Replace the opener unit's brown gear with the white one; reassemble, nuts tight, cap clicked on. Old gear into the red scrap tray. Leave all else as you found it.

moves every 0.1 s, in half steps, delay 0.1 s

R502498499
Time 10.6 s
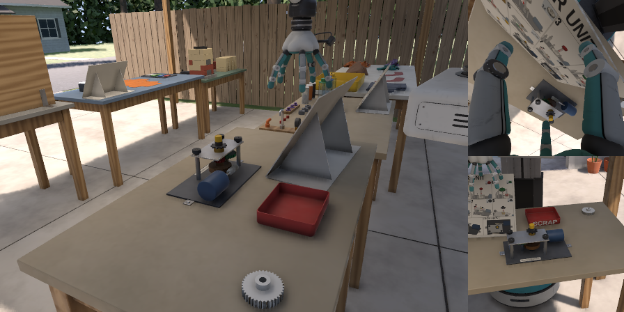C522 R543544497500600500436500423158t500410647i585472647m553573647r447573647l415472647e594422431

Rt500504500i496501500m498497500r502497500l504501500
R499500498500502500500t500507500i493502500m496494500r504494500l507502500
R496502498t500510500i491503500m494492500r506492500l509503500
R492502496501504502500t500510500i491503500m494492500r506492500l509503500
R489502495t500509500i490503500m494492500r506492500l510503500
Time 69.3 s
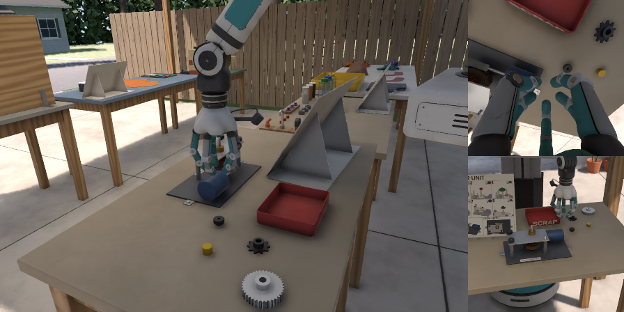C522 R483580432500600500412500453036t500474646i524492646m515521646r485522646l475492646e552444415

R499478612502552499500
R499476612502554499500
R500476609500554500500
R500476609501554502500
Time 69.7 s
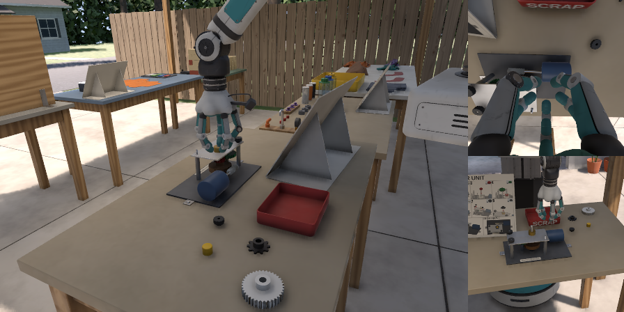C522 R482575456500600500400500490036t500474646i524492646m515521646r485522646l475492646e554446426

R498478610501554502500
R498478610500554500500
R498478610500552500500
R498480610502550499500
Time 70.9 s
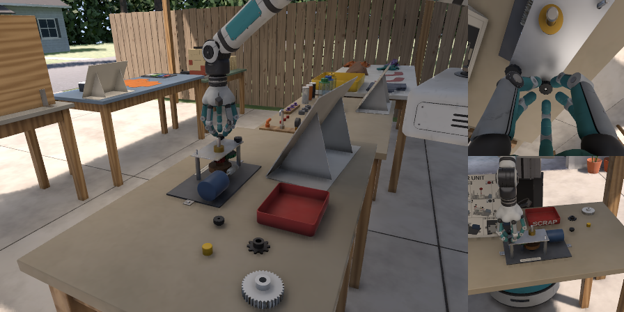C522 R481584502500600500440500580034t500475646i524493646m515520646r485521646l476492646e552471449

R503510501501514502500t500505500m497497500r503496500l504502500
R503502501t500505500i496501500m497497500r503496500l505502500
Rt500505500i496501500m497497500r503496500
R503498501500500500500t500499500m498496500r503496500l505501500
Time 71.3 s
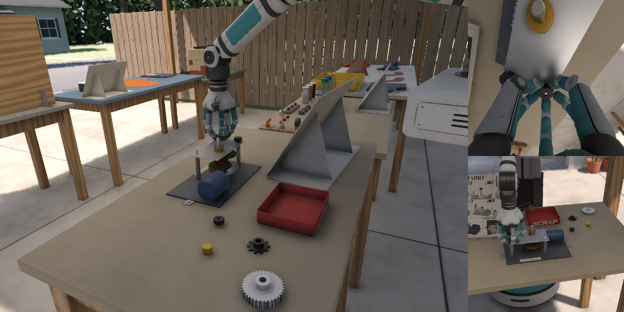C522 R481586502500600500446500584025t500480647i520494646m512517647r488516647l481494647e552471449

Ri501500500m501500500r500499500l503501500
Rt500507497i494502497m496494496r504494496l507502496
R502498499500494500500t500513494i487504493m492489493r508489492l513504492
R502498499500458500500t500512495m492489493
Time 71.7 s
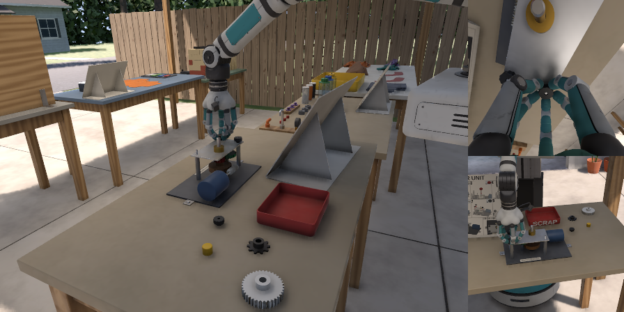C522 R481586502500600500444500583022t500481647i519494646m511516646r489515646l483494646e552472449

R502498499500418500500t500510495
R503496501500398500500t500510495i487503493m492489493r509490493l512505493
R503496501500394500500t500512493i484503491m491486491r511488491l515506491
R503496501500394500500t500514493i483504490m490485490r512486490l516507490
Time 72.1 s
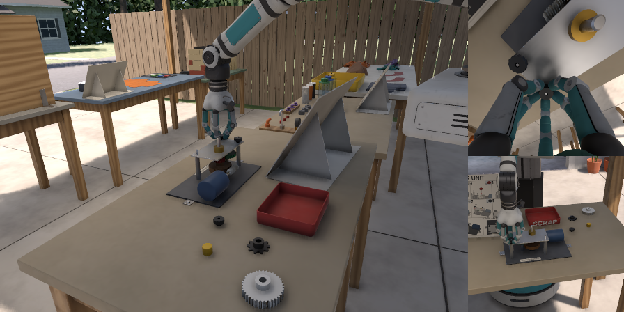C522 R481586502500600500405500530021t500481646i518495646m511516646r489514646l483494646e552472449

R502496499500394500500
R502496499500394500500t500513493
R503496501500394500500r512487490
R503496501500394500500
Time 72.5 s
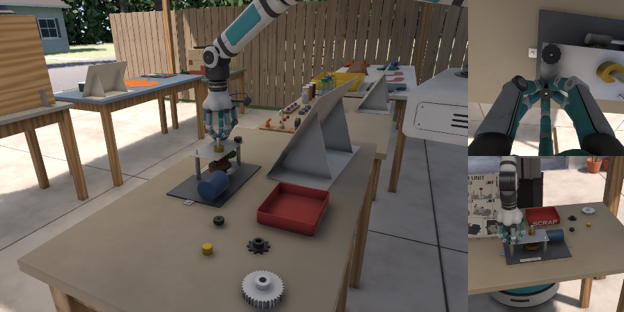C522 R481586502500600500411500455021t500482646i518495646m511516646r489514646l483494646e551472449

R503496501500394500500
R503496501500394500500
R504496499500394500500
R504496499500394500500
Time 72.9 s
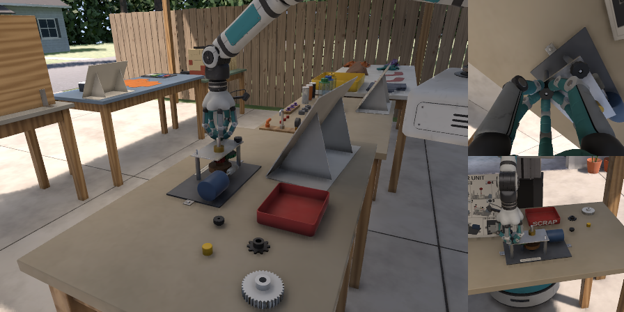C522 R481586502500600500469500405021t500482646i518495646m511516646r489514646l483495646e551472449

R503496501500394500500i483503491r513487490l515507491
R503496501500394500500t500508496i489502495m494490494r508492494l510504495
R503496501498394501500t500501499i498500499m499498499r501498499l502501499
R503496501498408501500t500499500i501500500m500501500r499500500l500499500
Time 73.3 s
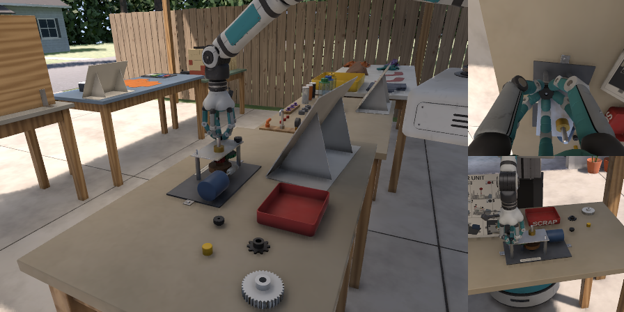C522 R480586502500600500544500410022t500481647i519495646m511516646r489515646l483495646e551472449

R503496501501446502500l499500500
Rt500499500i501500500m501500500r500501500
R504498499500498500500i501499499m501500499l499500499
R504498499t500496499i503498499m503502499r499503499l496499499
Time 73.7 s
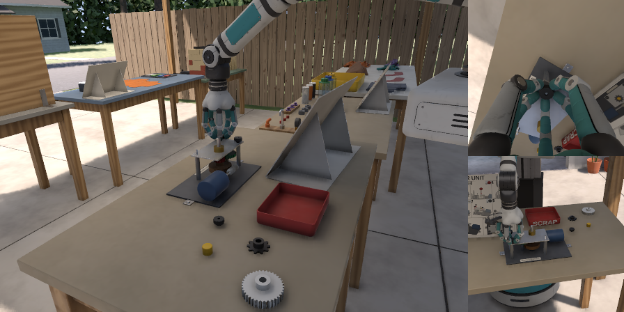C522 R481586502500600500564500424026t500479647i521495646m512518647r487516647l481494646e552472449

Rt500497500r498503499
Ri502499500m501502500
R503498501500524500500t500498501m501501501l498499501
R503498501500564500500t500499500i500499501r500501501
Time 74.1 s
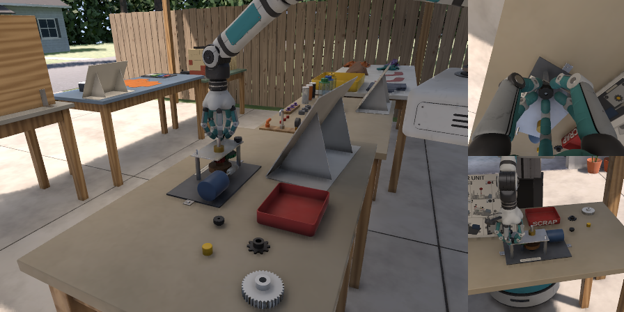C522 R481586502500600500559500419032t500476647i523494645m514520646r485519646l478493646e552472449

R503498501500594500500t500499500i501499501r500501501
R503498501500604500500
R503498501500606500500
R503498501501606502500
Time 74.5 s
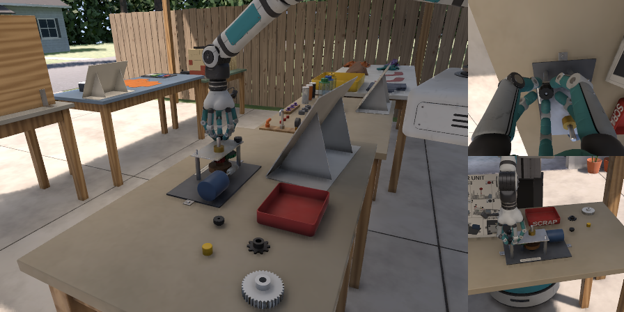C522 R481586502500600500491500400034t500475647i523493646m515520647r485520647l477492647e551472449

R503498501501606502500
R503496498500606500500
R503498498500606500500
R503498501500606500500
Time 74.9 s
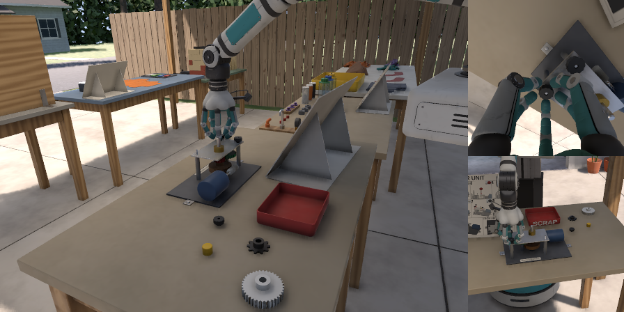C522 R481586502500600501423500436034t500475647i524493646m515520647r485520647l477492647e552471449

R503498501498606501500
R503498501498606501500
R503498501500606500500
R504498499500606500500
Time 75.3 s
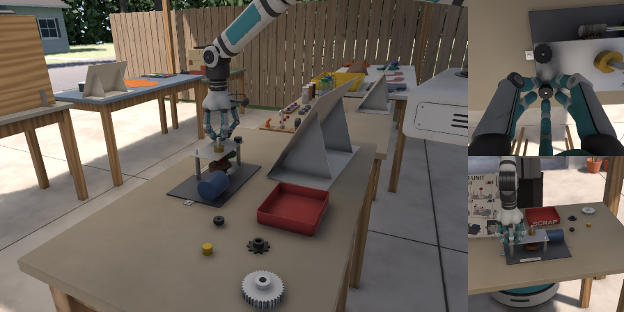C522 R481586502500600500400500508034t500475647i524493646m515520647r485520647l477492647e552472449

R504496499500606500500
R503496501500606500500
R503498501500606500500
R503498501500606500500
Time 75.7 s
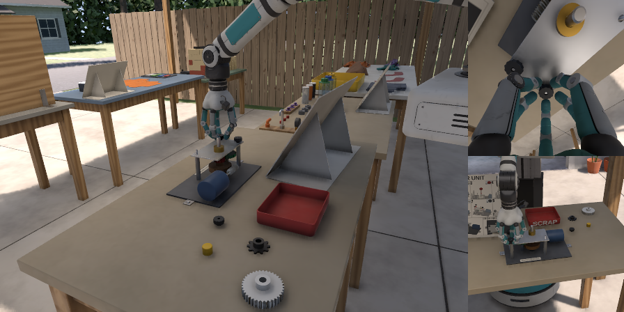C522 R481586502501600500435500576034t500475647i524493646m515520647r485520647l477492647e551472449

R503498501501606502500
R503498501501606502500
R502498499498606501500
R502498499498606501500
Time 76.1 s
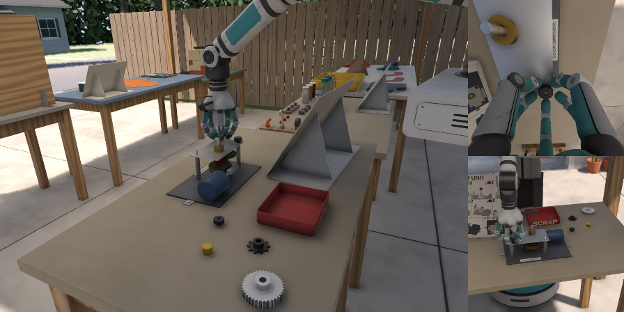C522 R481586502500600500507500600034t500475647i524493646m515520647r485520647l477492647e552472449

R503498501500606500500
R504496499500606500500
R504496499500606500500
R503498501501606502500
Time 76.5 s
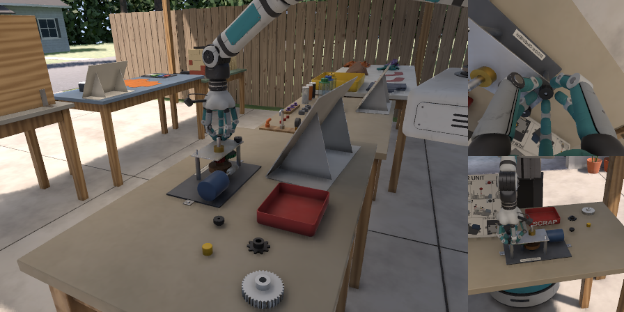C522 R481586502500600500576500566034t500475647i524493646m515520647r485520647l477492647e552472449

R503498501500604500500
R503498501500604500500t500502500i499500500m499499500r501499500l501501500
R503498501500606500500t500505500i496501500m497496500r503496500l505502500
R503498501500606500500t500505500
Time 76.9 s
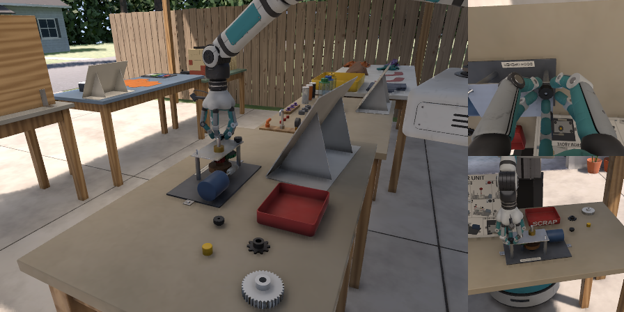C522 R481586502500600500600500494031t500477647i523493646m514519647r486519647l478493647e552472449

R503498501500580500500t500505500i496501500m497496500r504496500l505501500
R504498499500538500500t500505500i496501501m497496500r504495500l505501500
Rt500500499i496501501m499499500r500499500l501500500
Rt500502499i499500500m498499499r501497499l502500499
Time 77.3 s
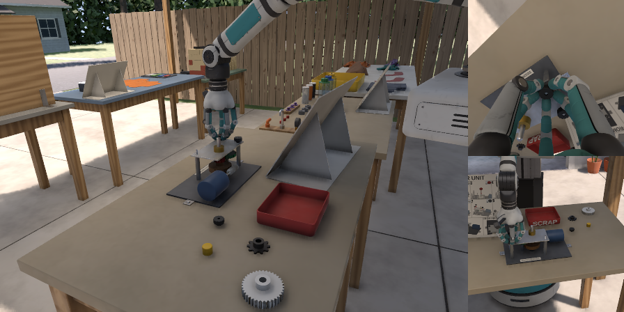C522 R481585502500600500591500459025t500480647i519494648m512516648r488517648l481494648e552472449

Rt500507496i493502495m494493495r505492494l509503495
R503498501500472500500t500512495i487504492m490488492r510486492l515505492
R503498501501430502500m491489493r509487492
R503496501501402502500r509488493l513505493
R503496501500396500500t500511494i486503493m491487492r510487491l514506492
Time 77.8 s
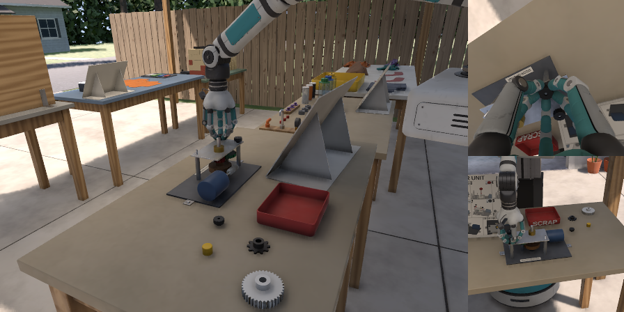C522 R481586502500600500600500491022t500482647i518495646m511515647r489515647l483494647e552471449

R503496501500394500500t500513493i485504491m490486491r511485490l516506491
R503496501500394500500t500514492i483504490m489484489r512484488l518507489
R503496501500394500500r512484489
R503496501500394500500m490485490
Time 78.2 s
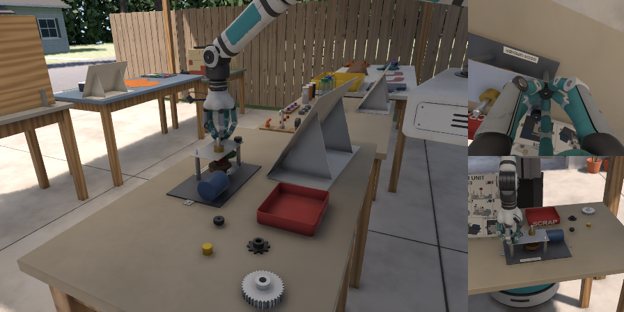C522 R481586502500600500578500563021t500482647i518495646m511515646r489515647l483494646e552472449

R503496501500394500500
R503496501500394500500
R503496501500394500500
R503496501498394501500
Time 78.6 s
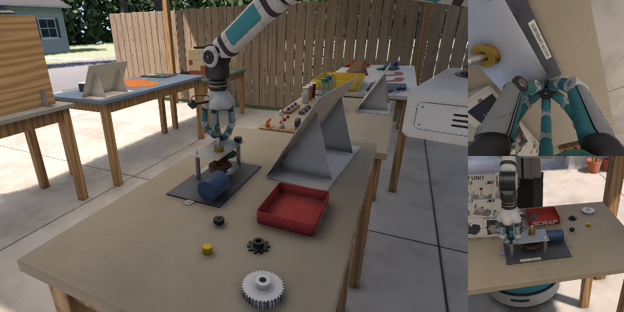C522 R481586502501600500511500599021t500482647i518495646m511515646r489515647l483494646e552472449

R503496501498394501500
R503496501500394500500i483503490l517508490
R503496501501394502500
R503496501501394502500
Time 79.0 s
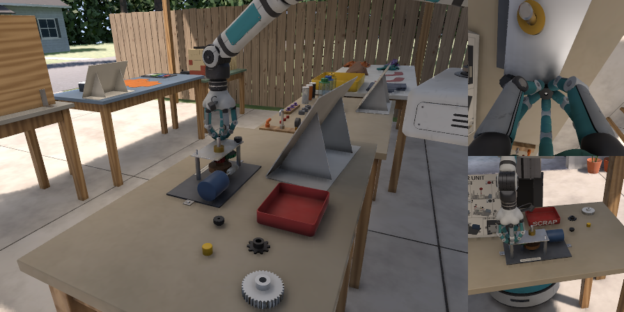C522 R481586502500600500438500578021t500482647i518495646m511515646r489515647l483494646e552471449

R503496501500394500500
R503496501500394500500
R503496501500394500500
R503496501500394500500
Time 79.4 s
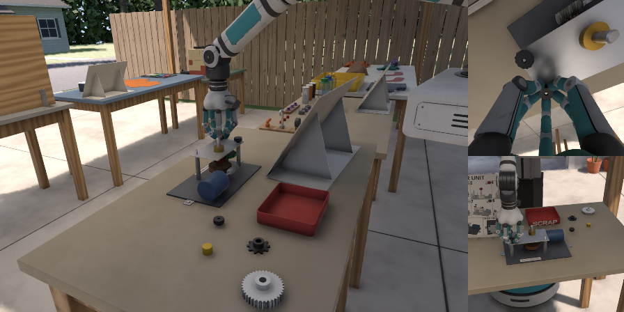C522 R481586502500600500401500512021t500482647i518494646m511515646r489515647l483495646e552471449

R502496499500394500500
R502496499500394500500
R503496501500394500500
R503496501500394500500
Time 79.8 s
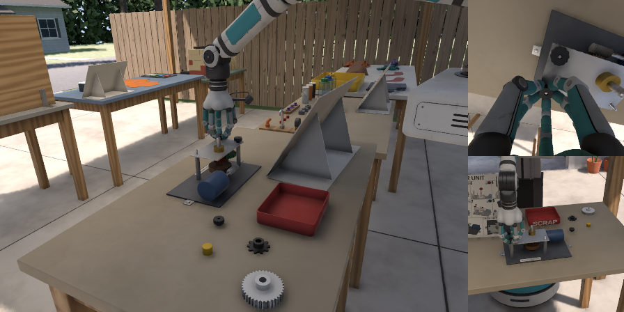C522 R481586502500600500421500439021t500482647i518494646m511515646r489515647l483495646e552472449

R503496501500394500500
R503496501500394500500
R503496501501394502500i482502490r512485489
R504496499501394502500t500510495i486502493m491488493r509488493l513505493
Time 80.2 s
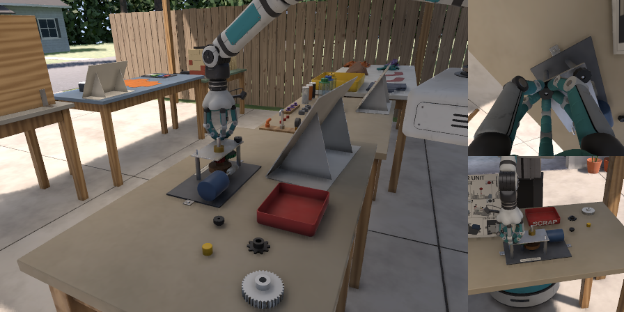C522 R481586502500600500487500401021t500482647i518494646m512515646r490515647l483495646e552471449

R504496499500394500500t500504499i495501498m497496498r503496498l505502498
R503496501500394500500t500499500i501500500m500501500r499500500l500499500
R503498501500424500500
R503498501500466500500t500499499i500500499m501500499r500500499l499500499
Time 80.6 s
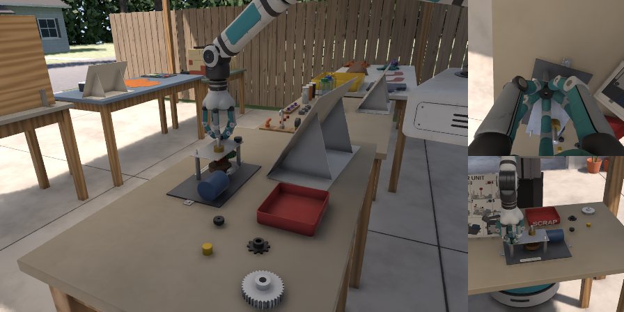C522 R481585502500600500559500419024t500480647i519494647m512516647r488517648l482494647e552471449

Ri500499499m501500499r500500499
Rt500497499i502499499m502502499r499502499l497500499
Rt500495500i505497500m503504500r497505500l494499500
R504496499500506500500l495499500
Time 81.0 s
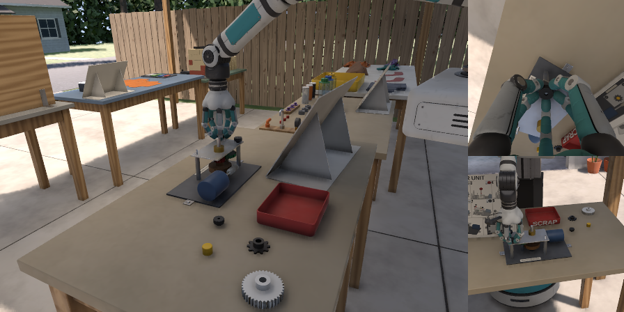C522 R481585502500600500564500424028t500478646i521494646m513518646r487518647l480493646e552472449

R504498499500540500500i503499501m501502500r498502500l497499500
R503498501500580500500i500500501
R503498501500600500500
R503498501500604500500
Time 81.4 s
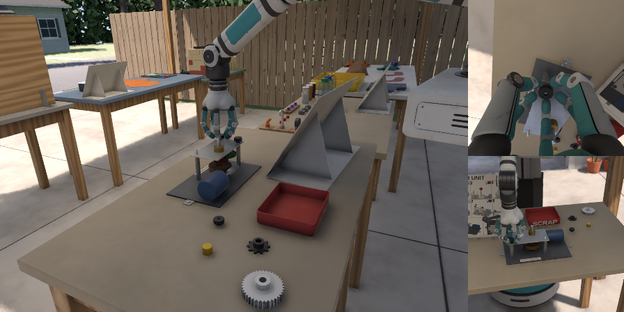C522 R481585502500600500531500405034t500475647i524492647m515520646r485521647l476492646e552472449

R503498498500606500500
R502498499500606500500
R503498501501606502500
R503498501500606500500
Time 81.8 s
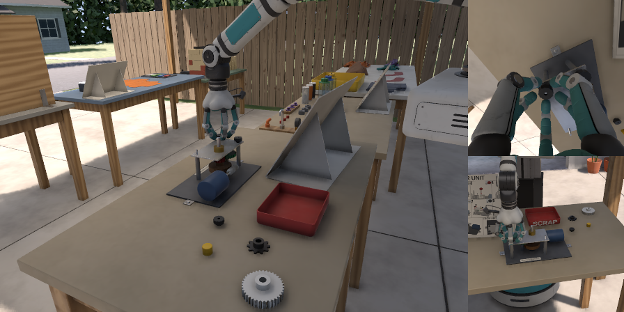C522 R481585502500600500455500410034t500475647i524492647m515520646r485520647l476492646e552471449

R503496501500606500500
R504498499500606500500
R503498501500606500500
R503498501500606500500
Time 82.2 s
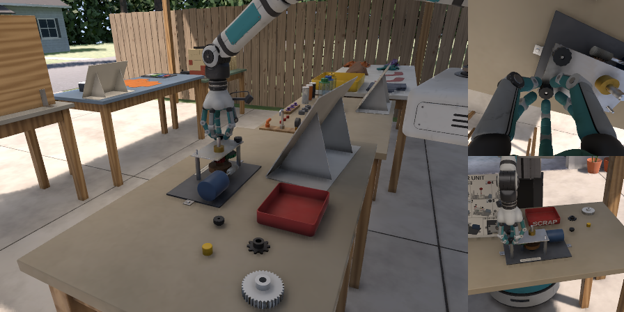C522 R481585502500600500405500468034t500475647i524492647m515520646r485520647l476492646e552471449

R503498501500606500500
R503498501501606502500
R503498501501606502500
R503496498498606501500
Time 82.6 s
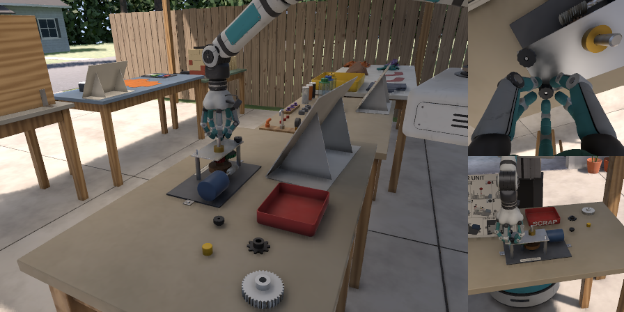C522 R481586502500600501410500544034t500475647i524492647m515520646r485520647l476492646e552471449

R503496498498606501500
R503498501500606500500
R503498501500606500500
R503498501500606500500
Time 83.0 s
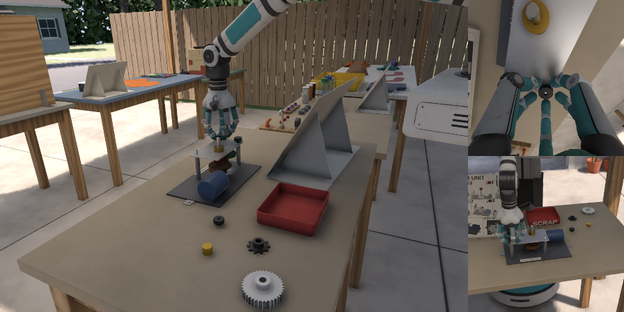C522 R481585502500600500467500594034t500475647i524492647m515520646r485520647l476492646e552472449

R503498501500606500500
R504498499500606500500
R503498501501606502500
R503498501501606502500
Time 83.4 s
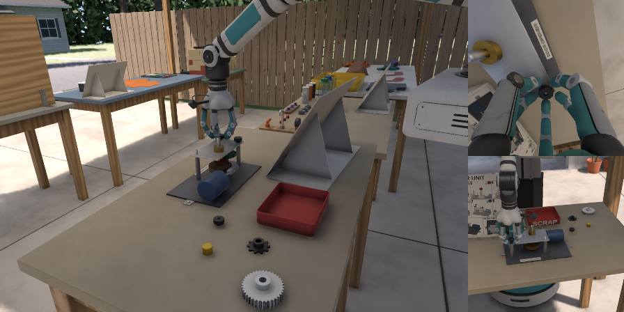C522 R481585502500600500543500590034t500475647i524492647m515520646r485520647l476492646e552471449

R503498501500604500500
R504498499500604500500
R503498501500606500500
R503496501501606502500t500503500i497501500m499499501r502498500l502500501
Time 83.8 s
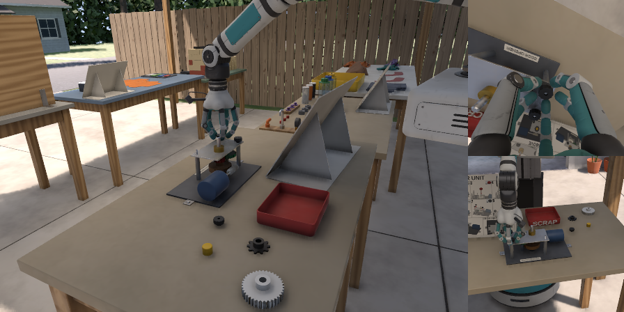C522 R481586502500600500594500534034t500475647i524492647m515520646r485520647l476492646e552472449

R503498501501606502500t500505500i495502500m498497501r503496500l504501501
R504498499500600500500t500505500i495502500m497496500r503496500l504501500
R503498498500564500500t500505500i494502500m496495500r503496500l506502500
Rt500505500i494502500m496495500r503496500l506502500
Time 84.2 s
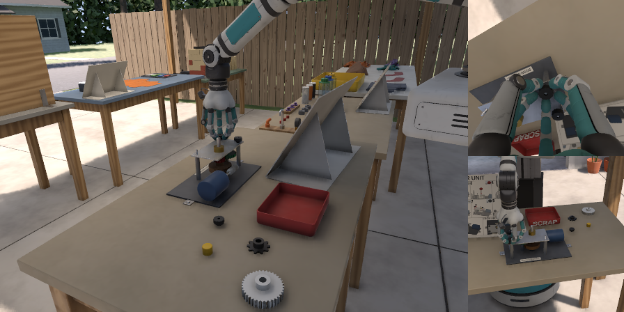C522 R481585502500600500593500463026t500479647i520494647m513517647r488517647l479493647e552471449

Rt500500499i499500499m497495500r500499500l505502500
Rt500503499i494502497m497496498r502496498l504501498
Rt500508496i488504493m493491493r507490494l510503494
Rt500513493i481506489m489486489r510485490l516506489
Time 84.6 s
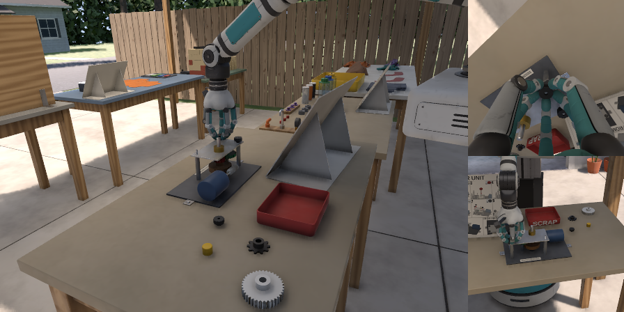C522 R481585502500600501591500459023t500481647i518494647m511515648r489516647l482494647e552471449

R503498501498476501500t500514492i479507488m488484488r511484489l518507488
R503496501498436501500t500509495i485504492m492489493r508489493l512505493
R503496501500406500500
R503496501500396500500t500510495i484503492m492487492r509488492l514506492
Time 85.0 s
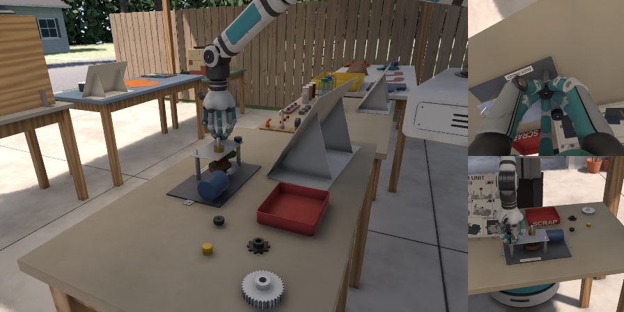C522 R481585502500600500600500498021t500481646i518495647m510515647r489515647l482494646e552471449

R503496501500394500500t500512494i482504490m491485490r510487491l516506491
R503496501500394500500t500513493i480505488m489484489r511485489l518507489
R503496501500394500500
R503496501500394500500i480504489r511485490
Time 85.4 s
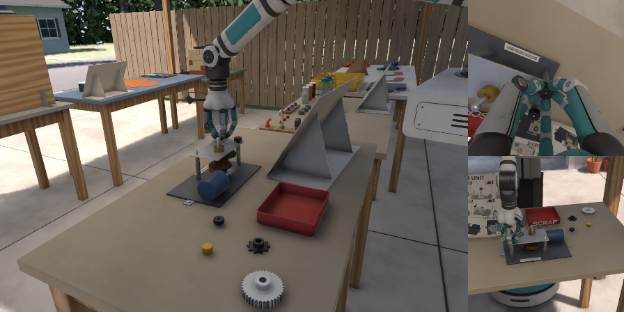C522 R481585502500600500572500569021t500482646i517495647m510515647r489515646l483493646e552472449

R503496501500394500500m490484489
R503496501498394501500
R503496501498394501500
R503496501500394500500
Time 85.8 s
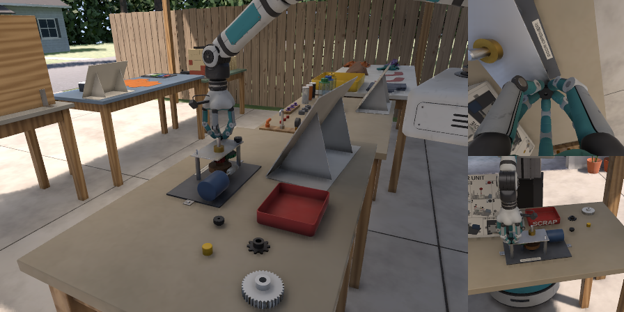C522 R481585502500600500503500600021t500482646i517495647m510515646r489515646l483493646e552472449

R503496501500394500500
R503496501500394500500l517508490
R503496501501394502500
R503496501501394502500
